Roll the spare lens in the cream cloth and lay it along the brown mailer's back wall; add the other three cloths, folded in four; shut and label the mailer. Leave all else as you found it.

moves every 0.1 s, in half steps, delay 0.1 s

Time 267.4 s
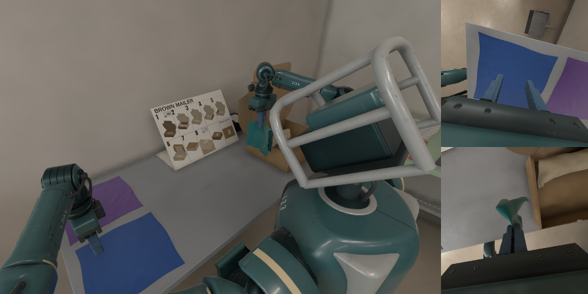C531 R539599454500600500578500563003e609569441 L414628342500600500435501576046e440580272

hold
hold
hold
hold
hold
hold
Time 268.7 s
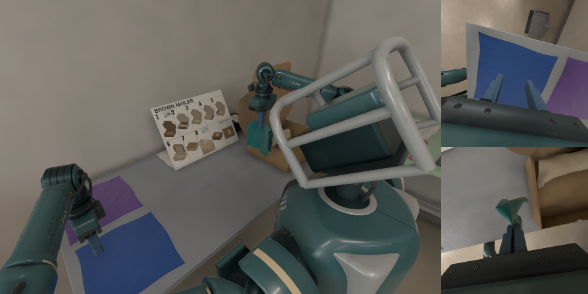C531 R539599454500600500578500563003e609569441 L414628342500600500435501576046e440580272

R521518508
R525524512
R531528513500498500500
R536530515
R540530516498500502500
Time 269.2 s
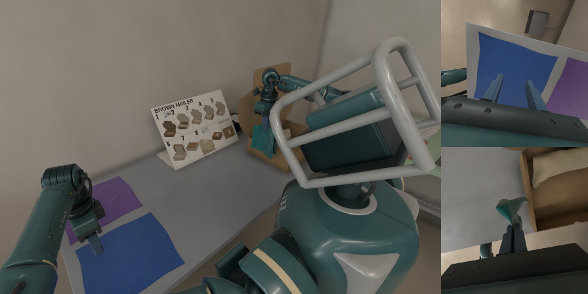C531 R546605457500600500577500563003e615573442 L414628342500600500435501576046e440580272

R540528520496500504500
R540526520496500504500
R538526520497500506500
R536526518495500507500
R536526520495500507500
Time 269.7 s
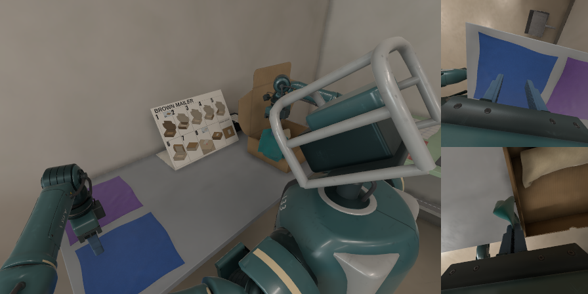C531 R556613462496600497577506563003e626580441 L414628342500600500435501576046e440580272

R532530521495500507500
R530532521493500507500
R530534523493500509500
R530534523493500509500
R528534521493500509500
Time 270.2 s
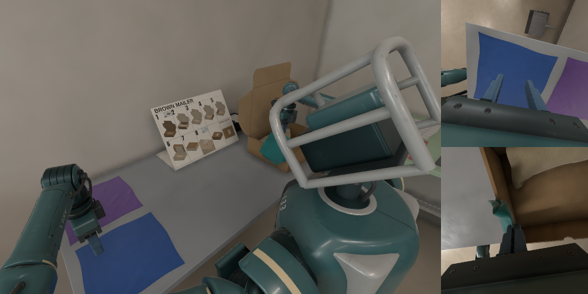C531 R565621469489599490576515563003e634587438 L414628342500600500435501576046e440580272

R528536521493500509500
R528536521495500509500
R524538520495500507500
R524540518493502507500
R524540518493502509500
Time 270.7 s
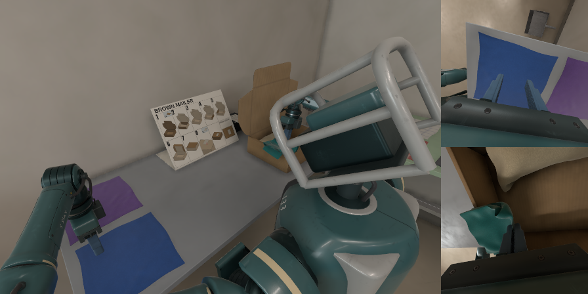C531 R572632474481597483575525561003e639592436 L414628342500600500435501576046e440580272

R524540518495500509500
R524538518495500509500
R526538521495500507500
R528536523496500504500
R528534523498500502500
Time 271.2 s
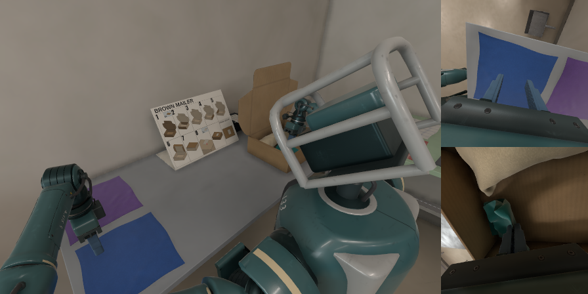C531 R579643480474594478573534559003e642595435 L414628342500600500435501576046e440580272

R531530525
R535524527502500498500
R537516530505500493500
R537510528507500491500e496492500
R531506525507500491500
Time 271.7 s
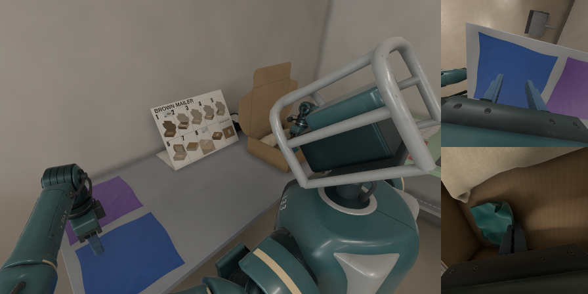C531 R588649488476595479574532560003e642597435 L414628342500600500435501576046e440580272

R524502522507500493500
R518502514504500496500
R511502507502500498500
hold
hold
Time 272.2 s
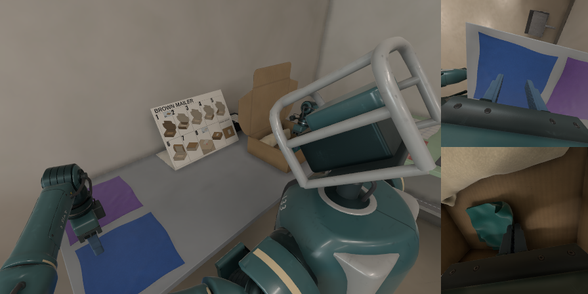C531 R593650492480597483575526561003e641596435 L414628342500600500435501576046e440580272

hold
R501500506504500496500
R503498514507500491500
R504498516509500489500
R504498516509500489511
R503498510505500491500
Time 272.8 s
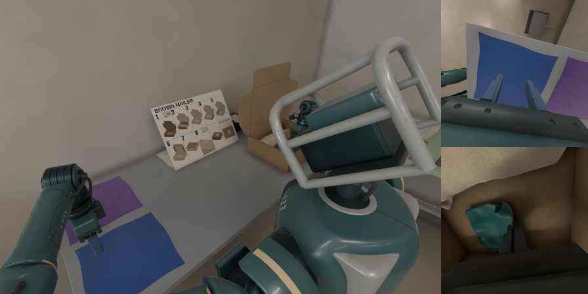C531 R594650494486598488576519562003e640595436 L414628342500600500435501576046e440580272

R505500506504500496514
R504500504504500498500
R504498502504500498504
R504498504504500496500
R505498506504500496500
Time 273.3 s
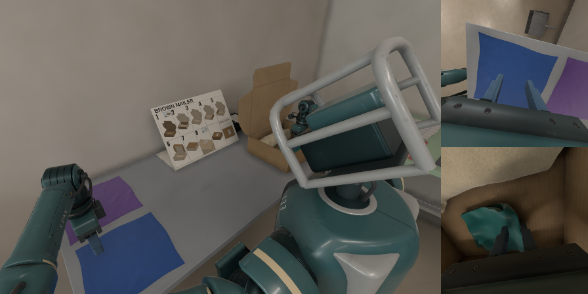C531 R595650496490599492577512563026e640595436 L414628342500600500435501576046e440580272

R509498509503500494500
R515498513507500491500
R520498514509500489500
R522498516509500489500
R520496518
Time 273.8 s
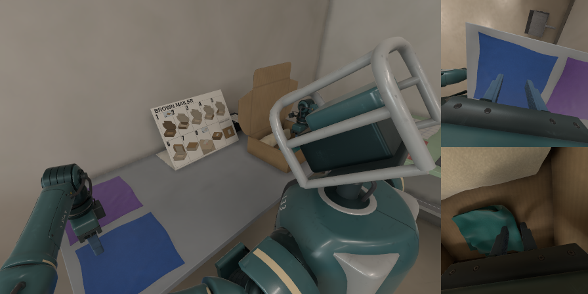C531 R598649499498600498578503563026e640595436 L414628342500600500435501576046e440580272

R520494518
R518490514
R513482511500500500503
R507472507
R500460502500500500509
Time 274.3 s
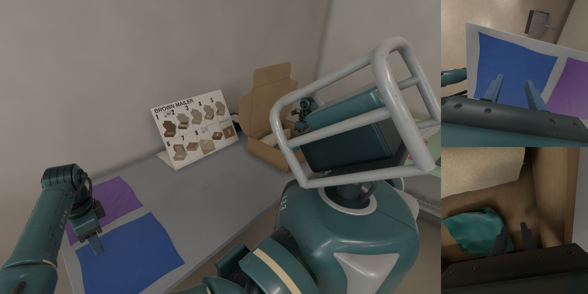C531 R603646503500600500577500563027e639594437 L414628342500600500435501576046e440580272

R492442497
R483424492500500500506
R475422486
R466424479500500500505
R459432474e486470503
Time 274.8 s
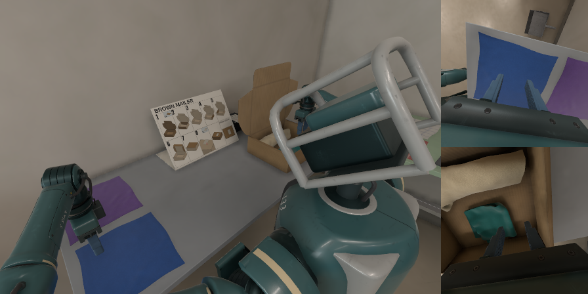C531 R600629502500600500577500563042e637590437 L414628342500600500435501576046e440580272

R453440469e486472503
R444456463
R439472458
R448484463
R463492474
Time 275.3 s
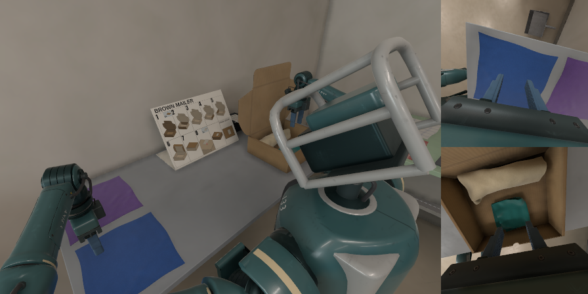C531 R586615492500600500577500563047e634585438 L414628342500600500435501576046e440580272

R481498488
R496500496
hold
hold
R489498489500496500500
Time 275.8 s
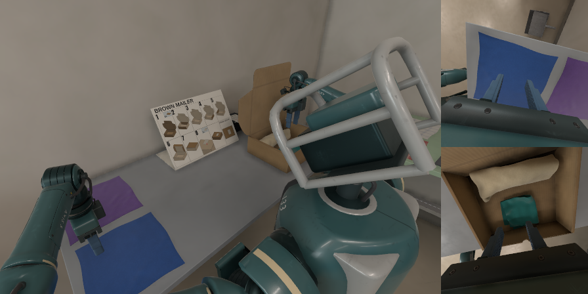C531 R582614488500600500577500563047e633584438 L414628342500600500435501576046e440580272

R476498476500492500500 L498502498
R462498464500488500500 L496504496
R449498451500484500500 L496504496
R436498440500482500500 L496506496502502500500
R429496433500478500500e479482506 L494506497
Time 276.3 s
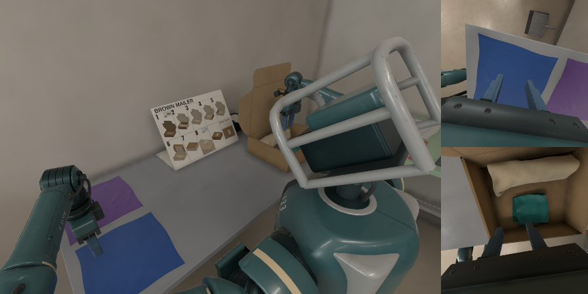C531 R572613478500600501570500571047e632584439 L413628342500600500435500576046e440581272

R426498427498476500500 L494506497
R430500429498476500500 L494506497
R431504431498472500500 L494506497
R430506429500470500500 L493506495500502500500
R432510428500468502500 L493508495
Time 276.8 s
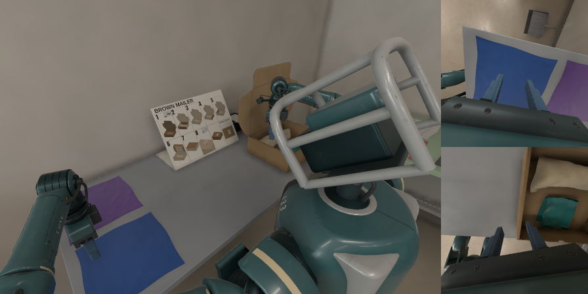C531 R553614458501600500551499586047e624580441 L411630340500600500436500576046e440582271

R435512430498466502500e457482508 L493506495
R435514430498464500500 L494506497
R435512430500464500500 L494508497502502498500
R435514430498466500500 L493508495
R435514430498466502500 L493506495
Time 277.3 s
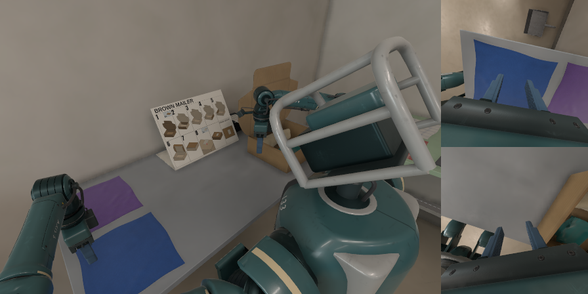C531 R535617438501600501520499598047e610575444 L410632339502600501437500577046e440583271

R435514430500464502500 L494504497
R435514430500464500500e425486495 L494506497
R435514430498466500500e423486492 L494506497
R435514430498468502500 L493506495500502500500
R433518432500468502500 L493506495
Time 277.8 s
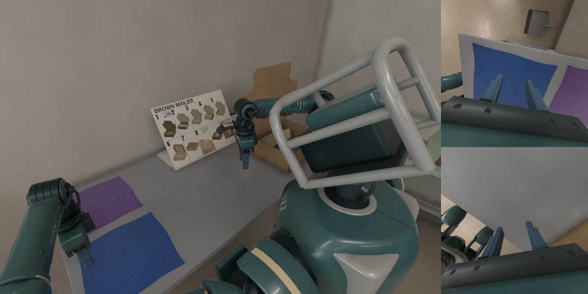C531 R517621418501600500486500599047e590572443 L408634338501600501437500578046e440584270

R431520433500470502500 L494508497
R431522431498474502500 L494508497502500498500
R429524431498476502500 L494506497
R429526433498476502500 L493506495500502500500
R429526435498478502500e424506459 L493506495500502500500
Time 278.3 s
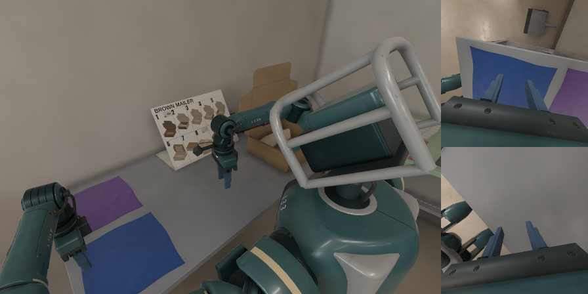C531 R498627399500600499460500592047e566574437 L406636337502600502438500578046e440584270

R429528433498480504500 L494506497
R431526433500480504500 L494506497
R435524438500480502500 L496506496500502500500
R445520449500484502500 L496504496
R458516464498488502500 L496502498
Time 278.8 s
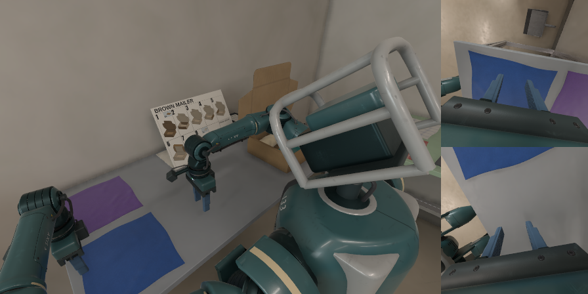C531 R479635380499600498443501582047e545577424 L404637336503600502439500579046e440585269

R471510475498492502500 L498502498
R487506487500496502500
R496502496500498502500
R500500500
hold
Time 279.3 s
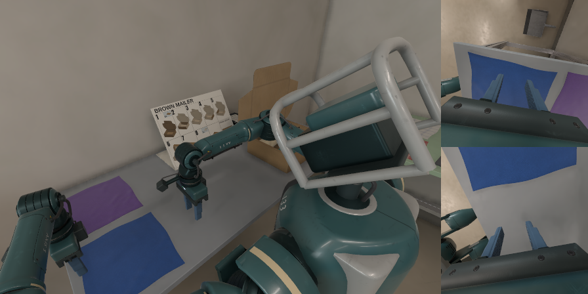C531 R474637376498600498439500579047e539580418 L404638335502600502439500579046e440585269

hold
L502500502
L506500501 B502502500
L512500503 B503505500
L514500503 B504507500
L516500502 B504508500
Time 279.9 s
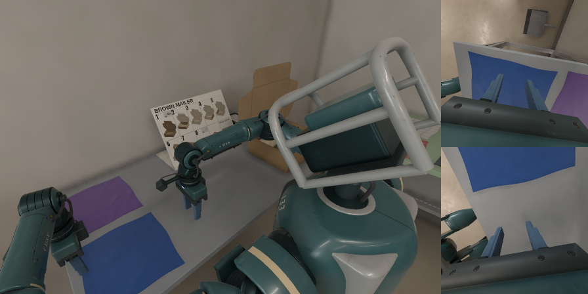C531 R473637376497600498439500579047e538580418 L404638336502600502439500579046e439586269

L521500504 B505510500
L524500504 B506511500
L524500504 B507512500
L527500505 B507512499
L531500505 B507513499
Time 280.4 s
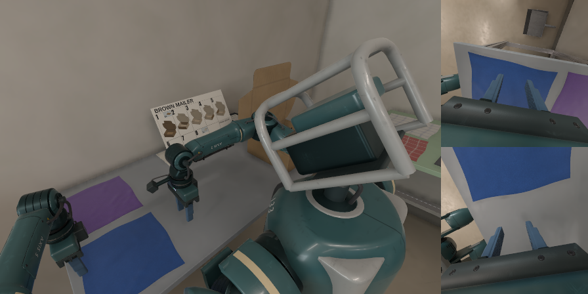C531 R467637374497600498439500579047e532580416 L404638335502600502439500579046e433586266

L531500505 B507513500
L529500505e503494494 B507514500
L529500505 B507514500
L529500505 B507513500
L526500503 B507511500
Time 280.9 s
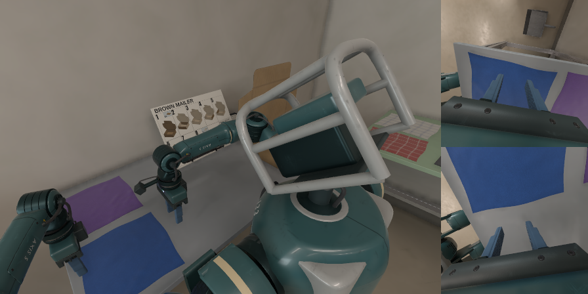C531 R459637372497600498439500579047e524580414 L404638335502600502439500579046e425586263

L522500504 B506510500
L521500504 B505509500
L518500502 B504508500
L514500503 B504507500
L510500503 B503505500
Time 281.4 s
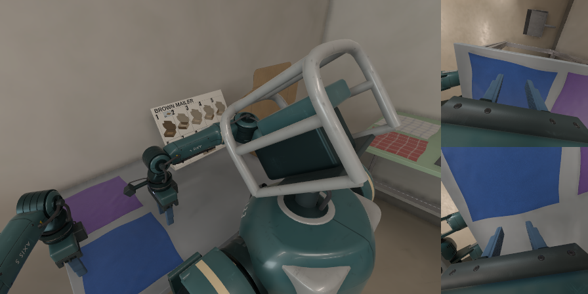C531 R452637371498600498439500579047e517580413 L404638335502600502439500579046e419586261

hold
hold
hold
hold
R495530494 L500528500
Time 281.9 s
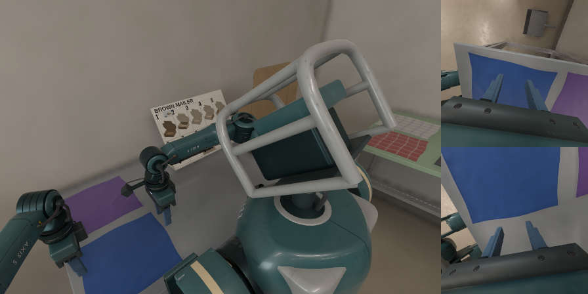C531 R451637371497600498439500579047e516580413 L404638335502600502439500579046e418586261

R491558487 L500556500
R488568485 L498566498
R489564487 L498560498
R493546493 L500542500
R498526496 L500524500
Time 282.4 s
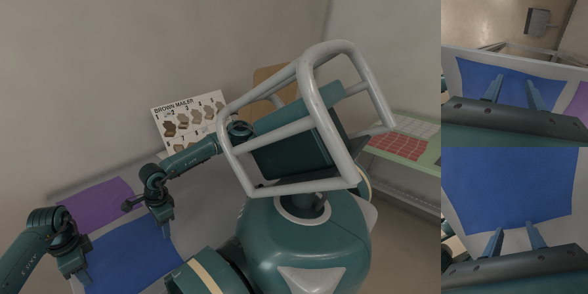C531 R449650368498600498439500579047e513587411 L403651335502600502439500579046e417589261

R500514500 L502514500
R500508500500500500493 L502508500502500500494
R502504502 L500504502
R502504502500500500491 L500504502500500500493
R504504502 L502504502
